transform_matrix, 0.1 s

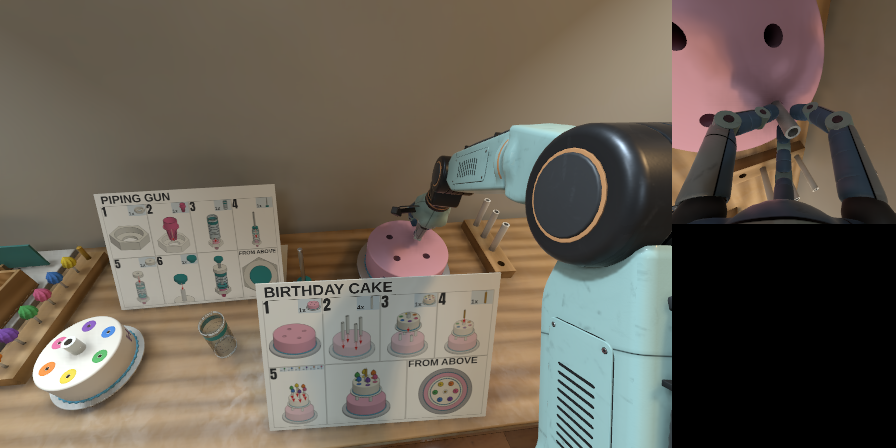R 592 -85 923, 39 -3 -92, 80 -49 35, 16, tips 0 -15 146, 14 8 146, -15 8 146. Base. Head -6 42. Camera 60 202 1445, 73 -7 -67, -10 -100 0
matrix: 0.462 0.796 0.391 0.592 0.871 -0.490 -0.032 -0.085 0.166 0.355 -0.920 0.923; gripper: 0.016; thumb: 0.000 -0.015 0.146; index: 0.014 0.008 0.146; middle: -0.015 0.008 0.146
base: 0.000 0.000 0.000
head: -0.098 0.740

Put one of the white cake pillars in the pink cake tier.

matrix: 0.462 0.796 0.391 0.592 0.871 -0.490 -0.031 -0.085 0.166 0.355 -0.920 0.922; gripper: 0.023; thumb: 0.000 -0.018 0.145; index: 0.016 0.010 0.145; middle: -0.017 0.009 0.146
